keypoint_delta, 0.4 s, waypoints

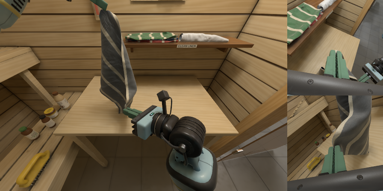R -59 279 223, -80 25 55, 60 26 75, 2. L -127 -11 411, 80 55 23, 28 0 -96, 2. Base. Head 0 42. Camera 1261, 0 67 74, 100 0 0

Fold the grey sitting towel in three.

R485441486507537484502538475 L492516528502496510496495517 B500500500 E499500
